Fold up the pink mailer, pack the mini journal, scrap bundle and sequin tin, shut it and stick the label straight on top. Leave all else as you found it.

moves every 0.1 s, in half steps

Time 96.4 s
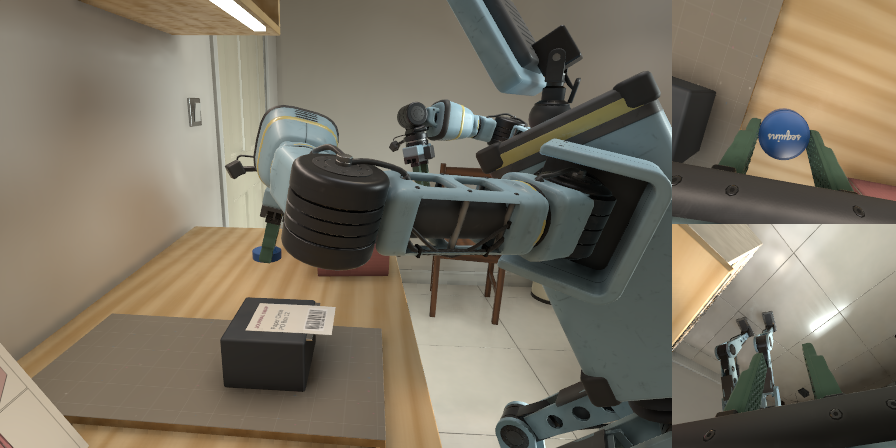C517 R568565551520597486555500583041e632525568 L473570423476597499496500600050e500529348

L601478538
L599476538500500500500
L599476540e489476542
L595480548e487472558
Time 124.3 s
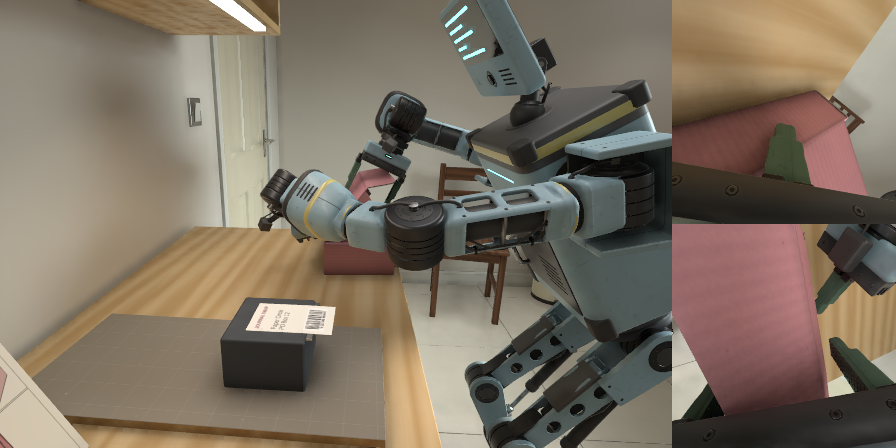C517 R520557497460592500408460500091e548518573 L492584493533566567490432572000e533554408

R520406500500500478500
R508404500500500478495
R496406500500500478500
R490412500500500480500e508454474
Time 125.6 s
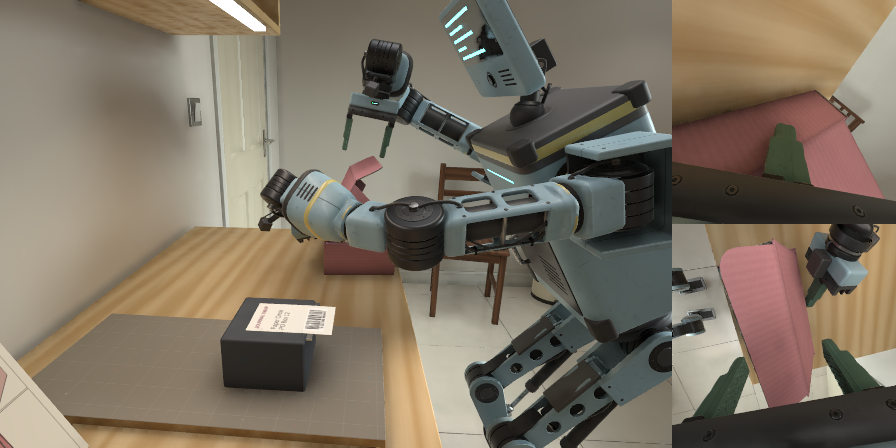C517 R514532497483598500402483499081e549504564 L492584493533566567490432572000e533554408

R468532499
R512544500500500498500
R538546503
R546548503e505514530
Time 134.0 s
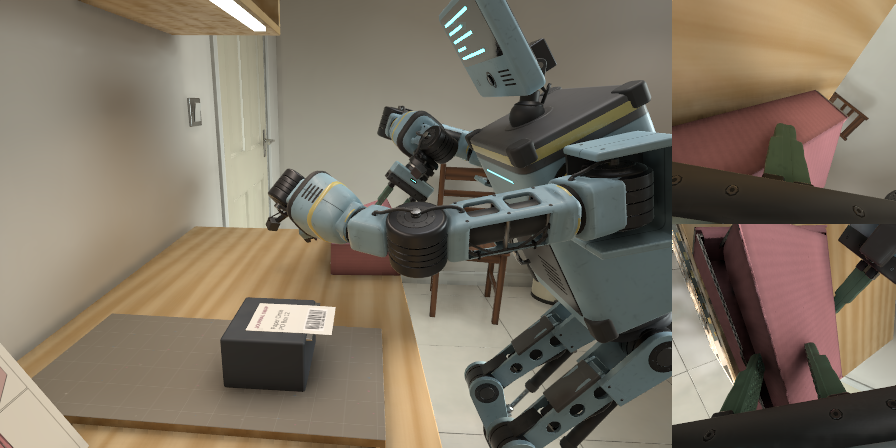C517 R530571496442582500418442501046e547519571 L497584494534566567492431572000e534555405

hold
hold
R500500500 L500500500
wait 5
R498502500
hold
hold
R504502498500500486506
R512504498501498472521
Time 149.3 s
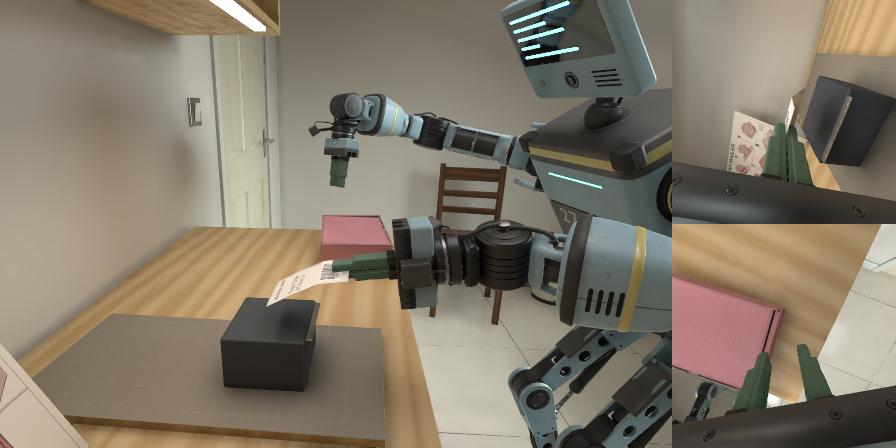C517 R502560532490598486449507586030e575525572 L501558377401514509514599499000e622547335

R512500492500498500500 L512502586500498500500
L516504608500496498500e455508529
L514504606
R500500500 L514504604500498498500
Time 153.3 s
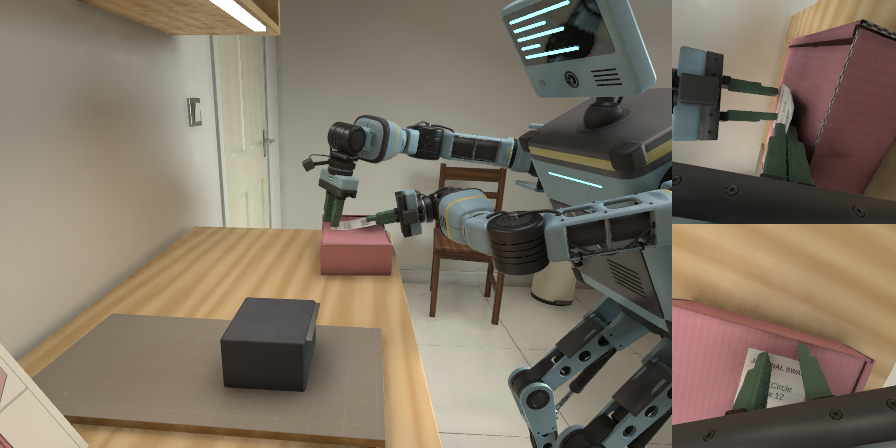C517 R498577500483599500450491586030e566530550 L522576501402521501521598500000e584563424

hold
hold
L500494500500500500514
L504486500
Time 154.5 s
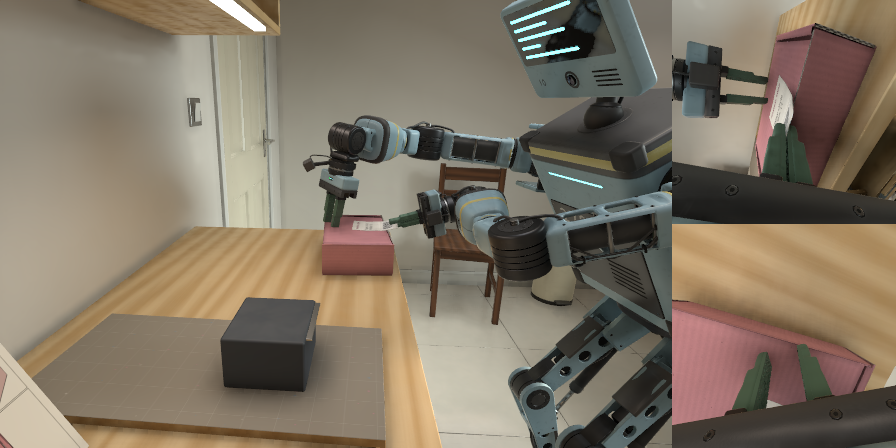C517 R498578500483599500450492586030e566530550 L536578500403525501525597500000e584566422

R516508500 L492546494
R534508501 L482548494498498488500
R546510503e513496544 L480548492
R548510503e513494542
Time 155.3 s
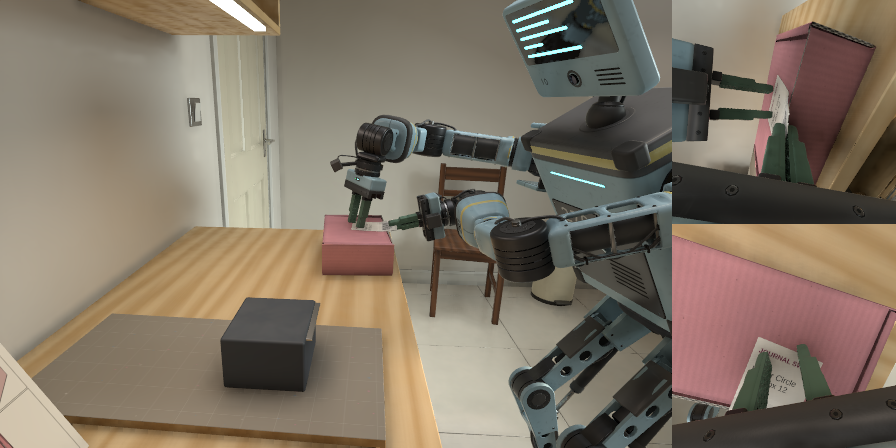C517 R515578500481598500451491587030e570530563 L536579500403523501523597501002e585566422

R548510503
R546512503
R530512503
hold
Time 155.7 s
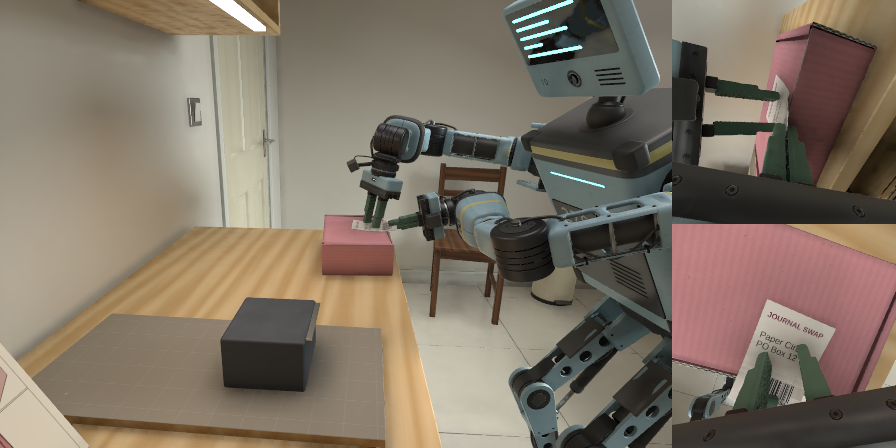C517 R524578501481598500451491587029e572530567 L536579500403523501523597501001e584566422

hold
R498510500
R498506502500498496497 L484546494
R498488508498498496500 L488534496498498486500
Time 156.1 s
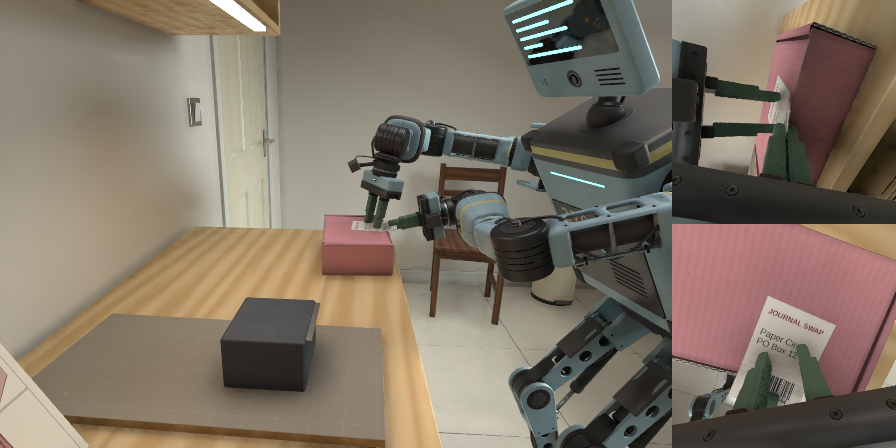C517 R524578501482598500451491587028e572530568 L536579500403523501523597501000e584566423

R496470520496500498473 L494522498498500492500
R493470546488500498500e525488546 L498510500500500496500
R497490568480500496500 L500504500500500496500
R497502574478500496500 L502502502500500496500
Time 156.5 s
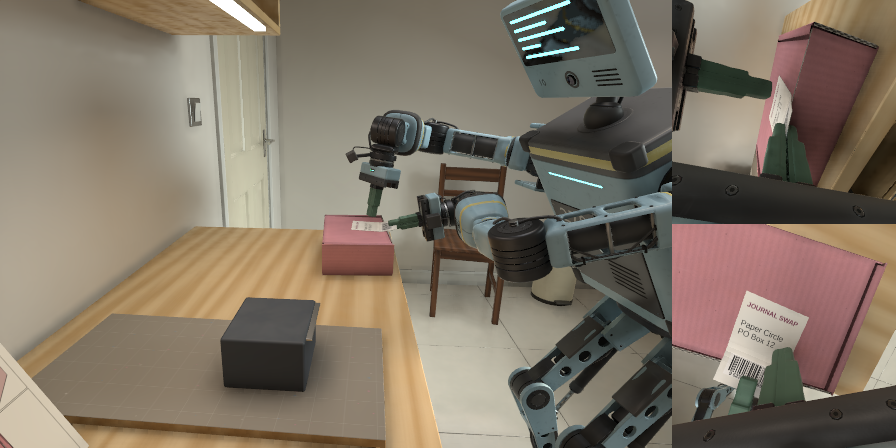C517 R524574509484598491450500587000e577529577 L536578500402521501521598500000e584566423

R499510562482500496500
R499520534
R500524512 L500502500
R500518500500500500500
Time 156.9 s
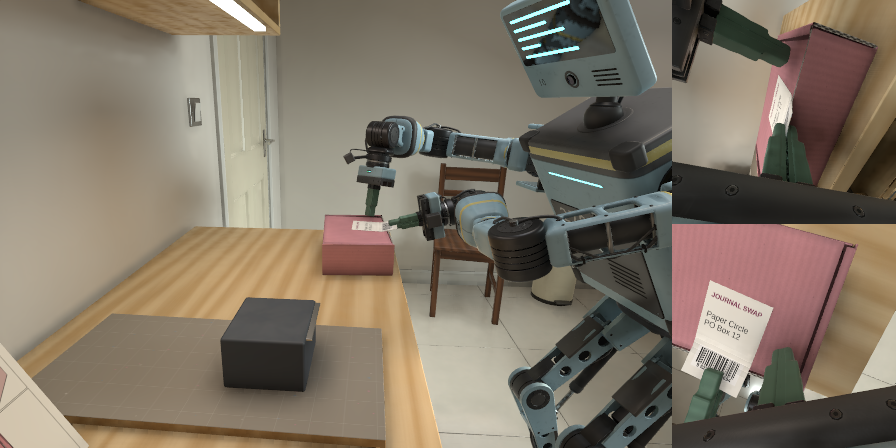C517 R524577518486598483450508586000e582533585 L536578500403522501522597500000e584565423

hold
hold
hold
L500500500
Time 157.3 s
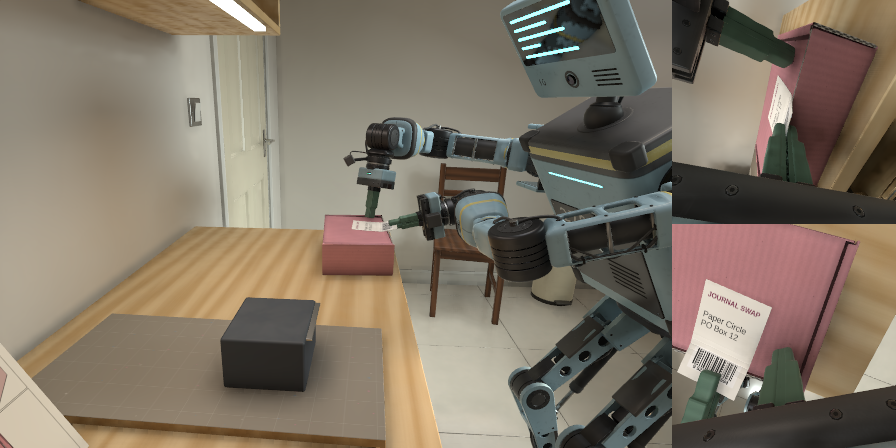C517 R524578518486598483451508587000e582534585 L536578500403523501523597500000e584565423

L500494500
R500502500 L500490500
L500488500
L498488500
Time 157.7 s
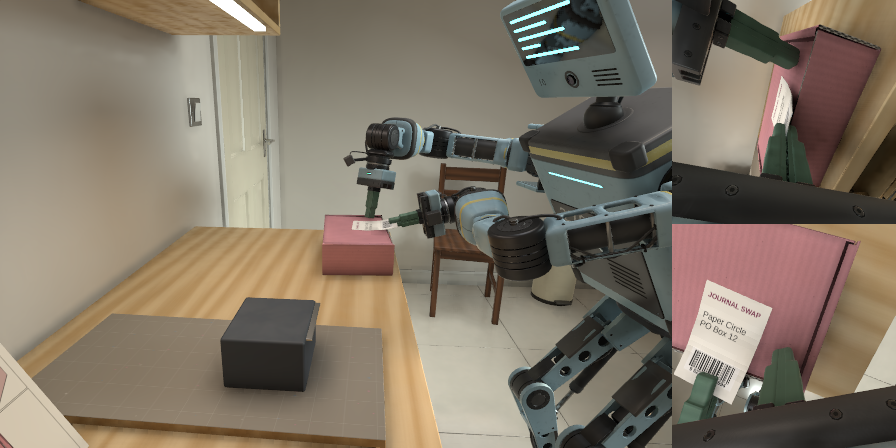C517 R524578518486598483451508587000e582534585 L536577500403523501523597500000e584565423

R500502500 L498488500
L498488500
L498488500
L496490500
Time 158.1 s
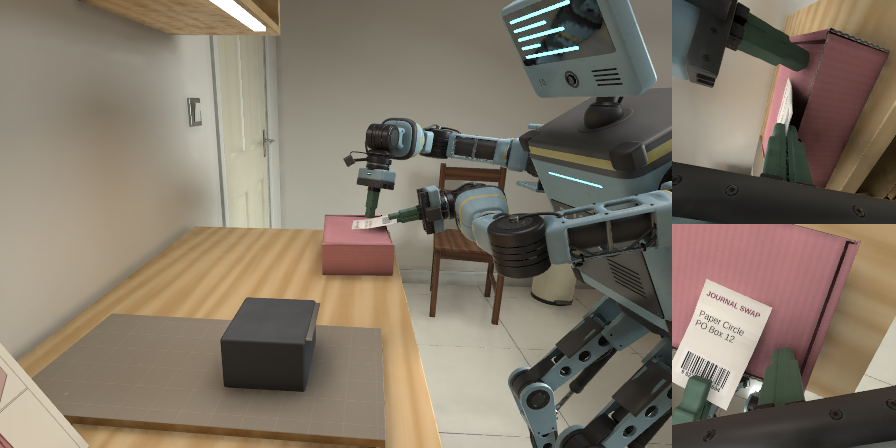C517 R524578518486598483451508587000e582534585 L536574500403523501523597500000e584564423

L496490500
L498490500
L500494500
L500498500
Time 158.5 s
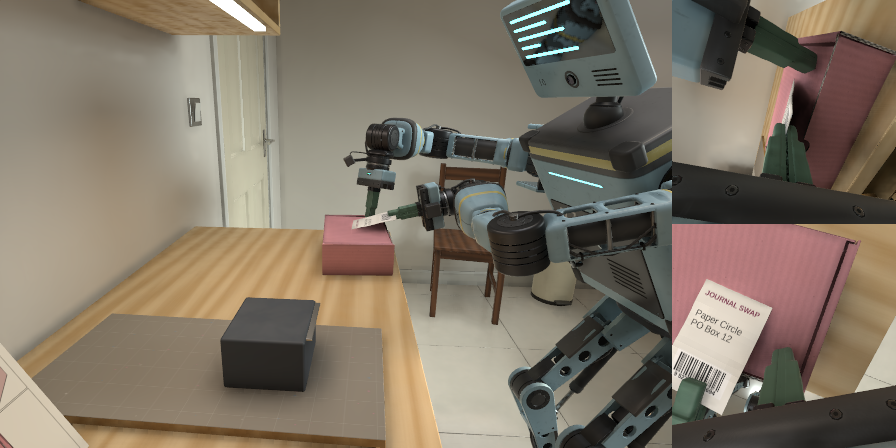C517 R524578518486598483451508587000e582534585 L535572500403523501523597500000e583563423

hold
hold
R496480508 L494480500
R492460518500500500513 L484460500
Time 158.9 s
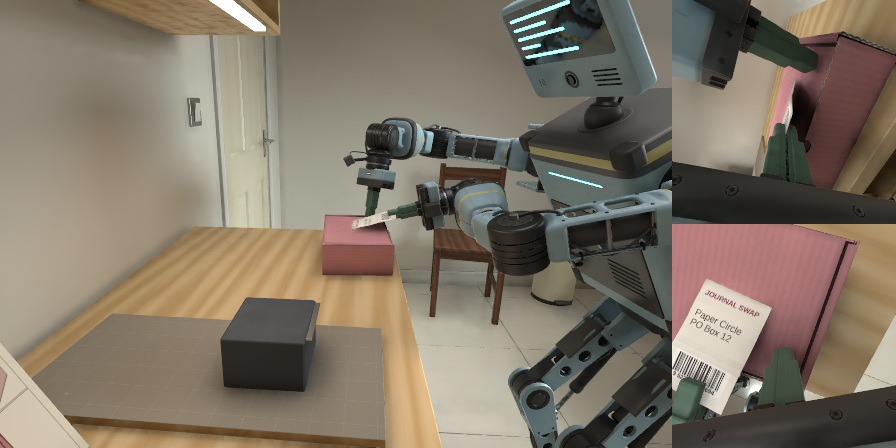C517 R524577518486598483450508587000e582533585 L535570500403523501523597500000e583562423

R484452526 L470458501500498500500e492470504
R475454528500500498517 L456472501500496502500e494474508
R457456533502500496500 L444482501500494504500
R441458537504500496513e483472470 L442490501500494504500e502492508
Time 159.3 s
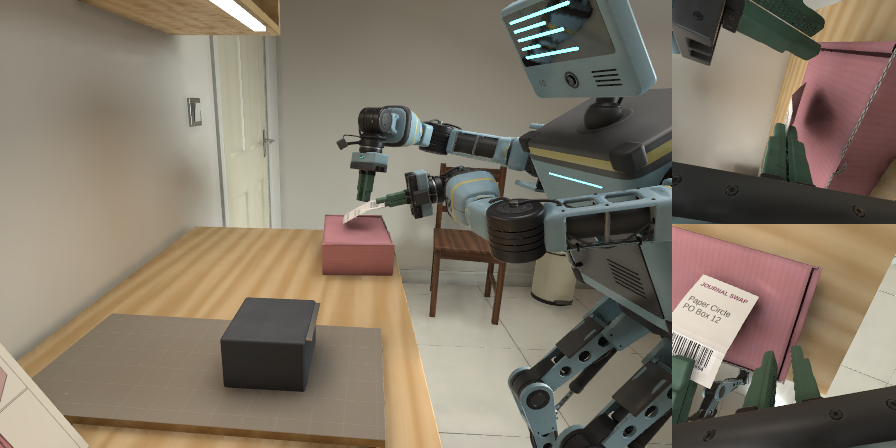C517 R518567525487598483451508587017e581530584 L526564500402522498522598501000e582557424

R435462539506500496500 L464496501500496502500e502494512
R439462537 L488500500
R464476523
R486492508502500500500
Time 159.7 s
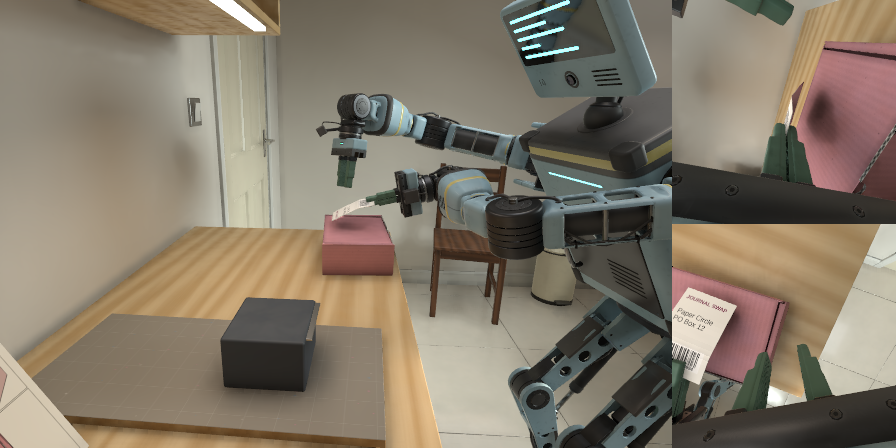C517 R507559532490598485451508587030e577525577 L521563500402521496521598501000e582556426

hold
hold
hold
hold
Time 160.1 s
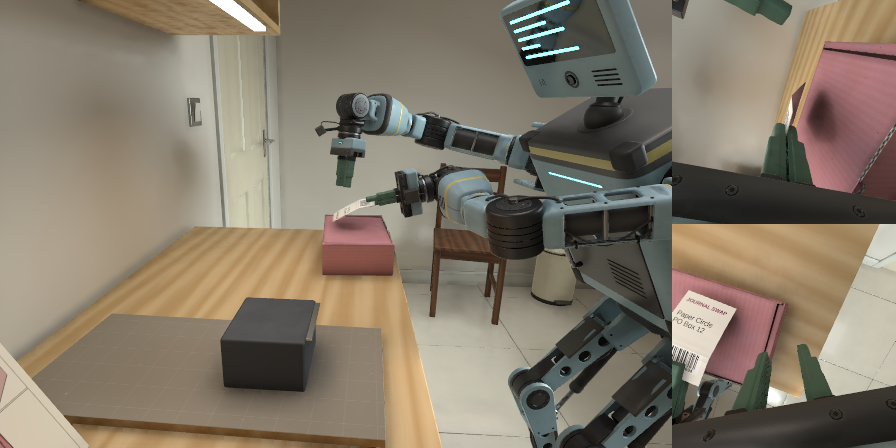C517 R506559532490599486451507587030e577525576 L521563500402521496521598501000e582556426

R502502502
hold
hold
hold
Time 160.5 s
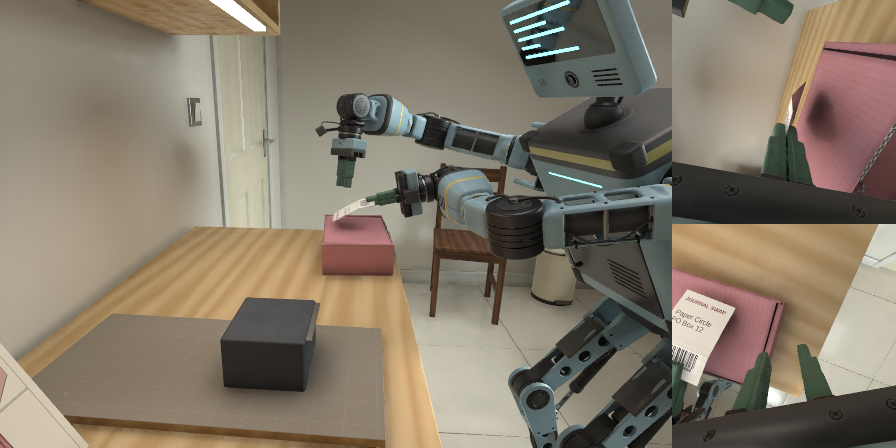C517 R506560532490599486451507587030e577525576 L521563500402521496521598501000e582556426

L504516506500494500500
L508534510500490500500
L508540510
R498502494 L504536504
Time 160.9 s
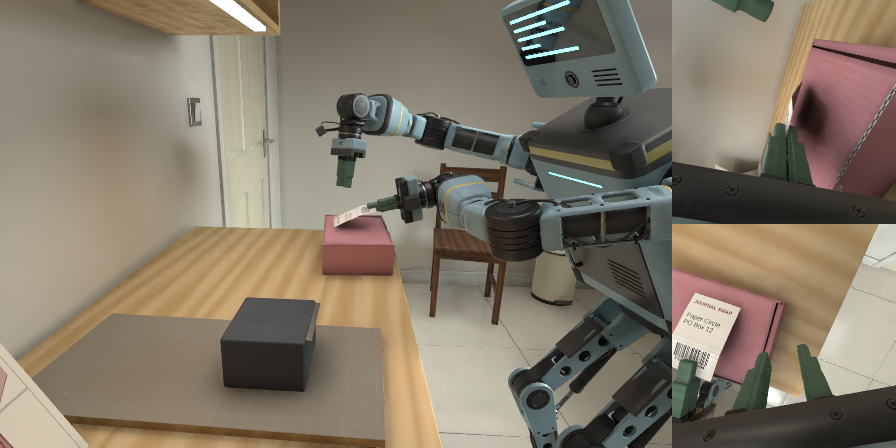C517 R507560532490599486451507587030e577525576 L522569502403521492521598502000e584559430

R493512462502500502500 L502530500
R489524428504500502500 L504526500
R486532410506500502500 L504522498500498500500
R486532410506500502500 L506520498
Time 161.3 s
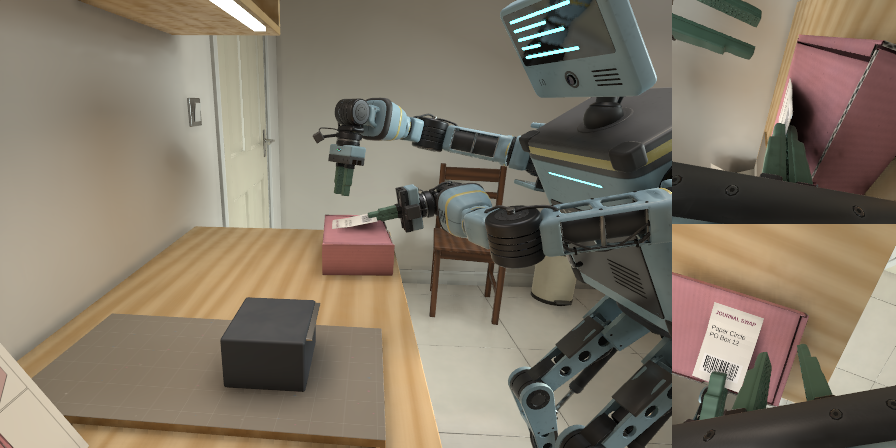C517 R504564519488599489451504587030e573526568 L523574502403521491520598502000e585562430

R486532412504500502500e473502437 L504512500
R488534416504500504500 L502504500
R491544440 L500500500
R495554468
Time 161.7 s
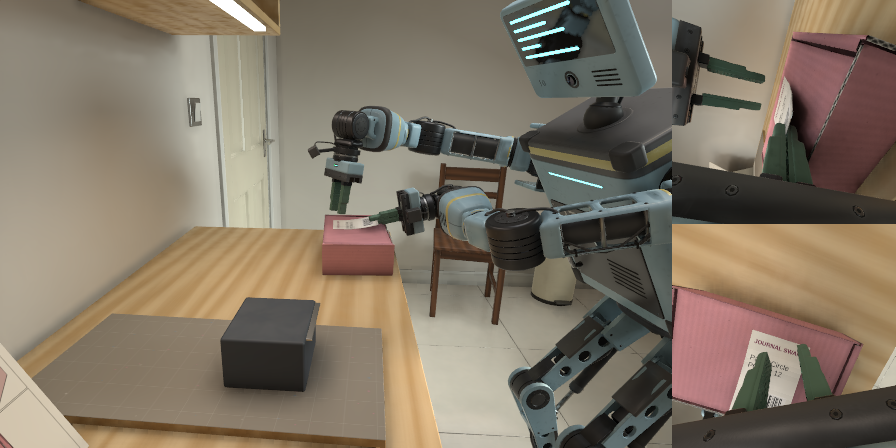C517 R502572502486599492450500587030e568528556 L523576501403521491521598502000e585563430

R496544492
R500528498500500500500
R502514500
hold
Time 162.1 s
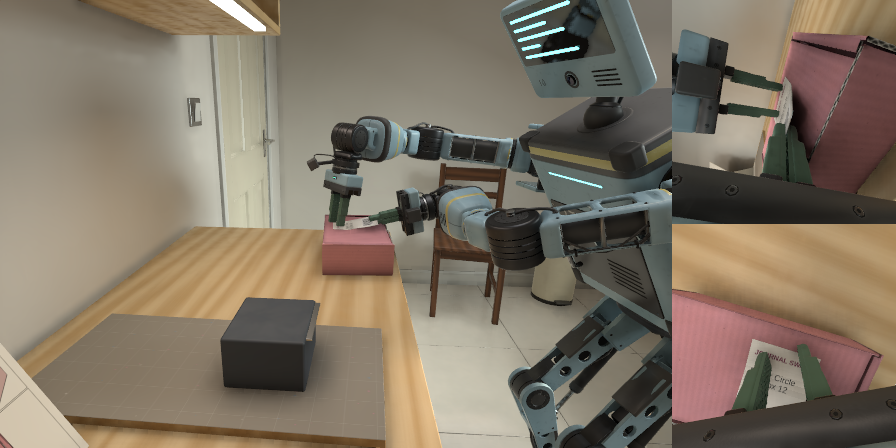C517 R501578501486599492451500587030e567531555 L523576502403521491521598502000e585563430

hold
L502496500500500500513
L502492500500500500516
L504490500
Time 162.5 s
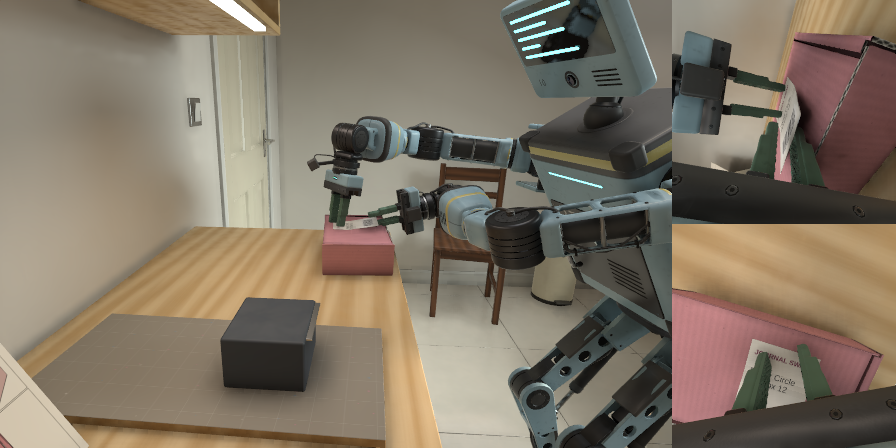C517 R501578501486599493451499587030e567531556 L523575502402520491520598502015e585563430

L504494500
L504496502500498500500
L500498500
hold
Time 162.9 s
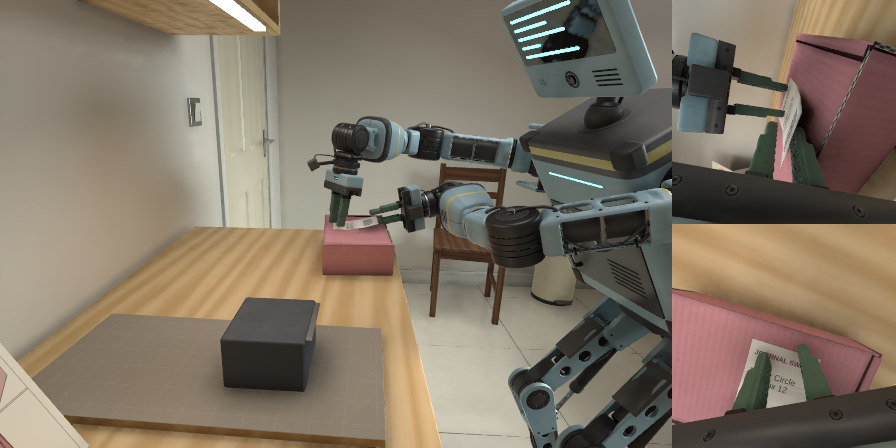C517 R502578501486599493451499587030e567531555 L524574502403520490520598502016e585562431

hold
L498502500
hold
L512500502e498494498
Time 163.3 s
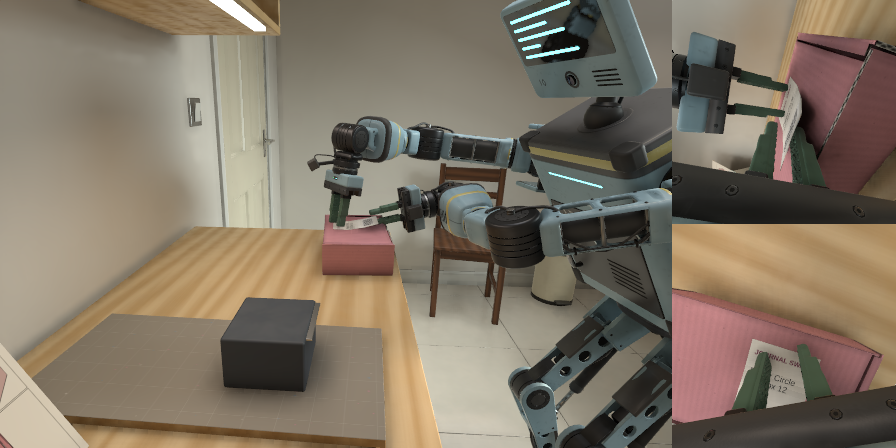C517 R502578501486599493451499587030e567531555 L524574502403520490520598502016e585562431

L532496503
L548492505
L552490505
L548498503500502498496
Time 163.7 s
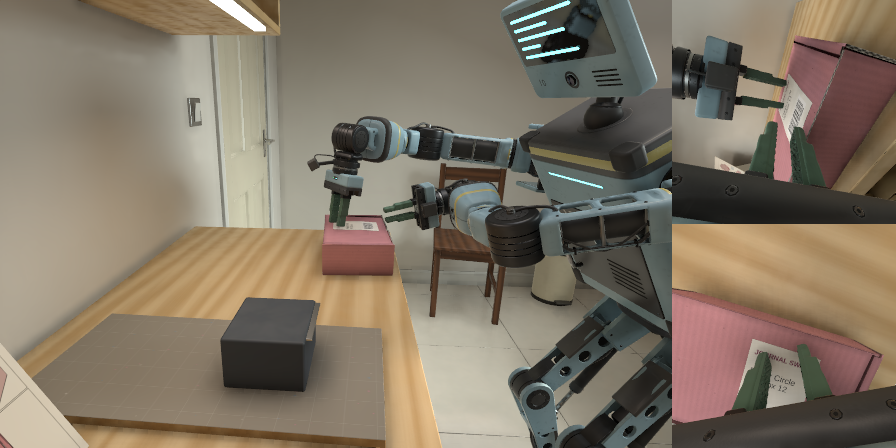C517 R502578501486599493451500587030e567531555 L534572503403520491520598502016e585562431

L540512499500504496500
L526528493500506492488
L510540486500508490500
L500548484500510488500
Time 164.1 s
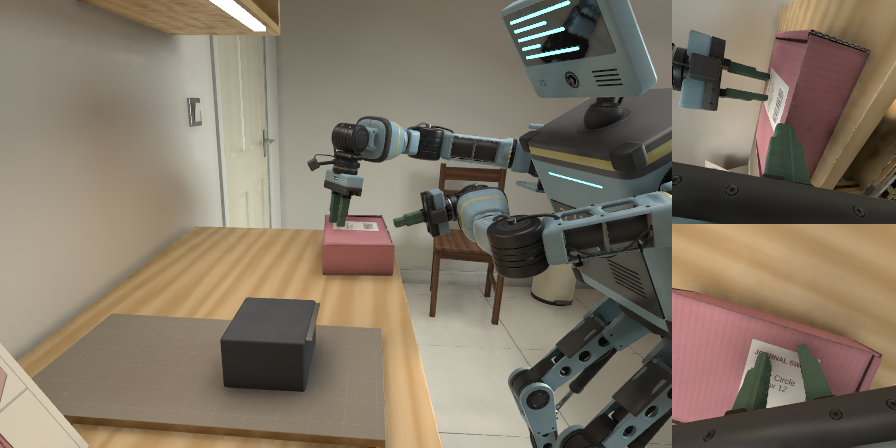C517 R502578501486599493451500587030e567531555 L539579500404526496526596501000e585566427

L494546484500510490500e497514464
L486532490502508492500
L480516496
R504508500 L482504498
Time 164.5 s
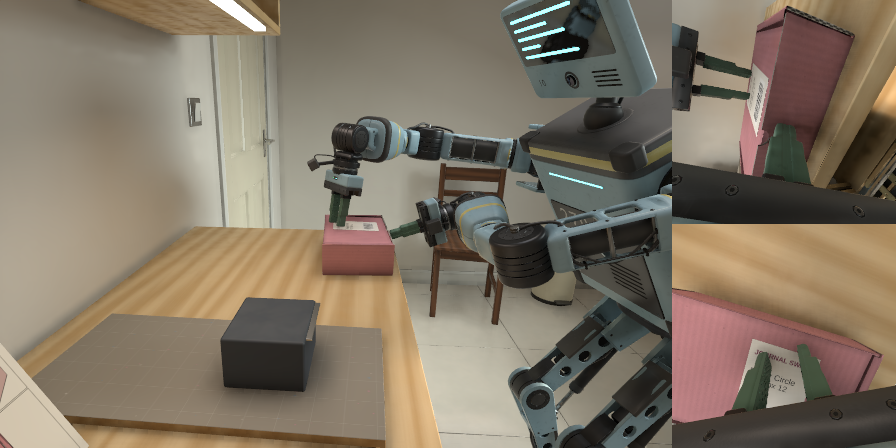C517 R502578501486599493451499587030e567531556 L537584499405531500531595500000e585568422

R510508498 L490500500
R514508498500498498500
hold
hold
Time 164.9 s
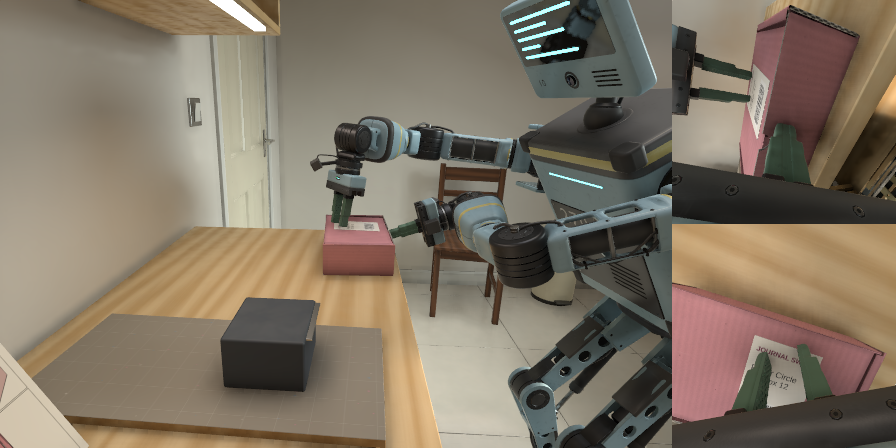C517 R503578501486599493450499587030e568531557 L536584499405531500531595500000e585568422

hold
R522510500
R542510499498502498500e509498530
R554512501
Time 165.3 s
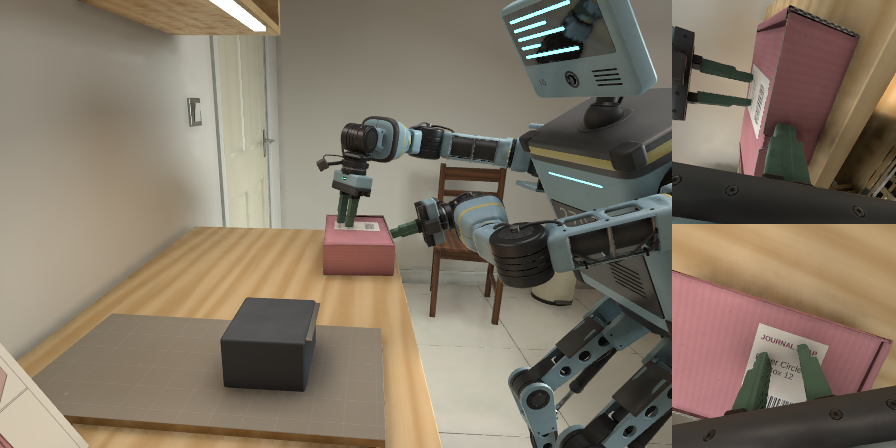C517 R507578501485599493450499587031e569531560 L536584499405531500531595500000e585568422

R556512501
R556512501
R556512501 L496502500
R556512501
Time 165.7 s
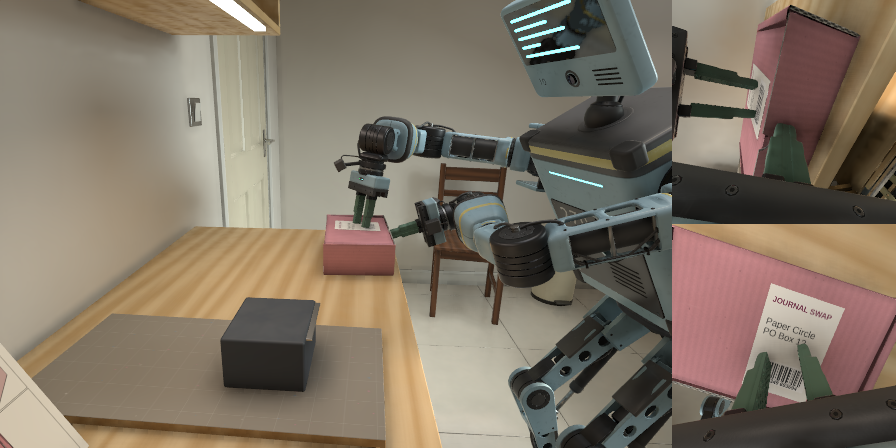C517 R518578500484598492450499587031e571531567 L536584499405531501531595500000e585568422

R554512501
R536512501
hold
hold
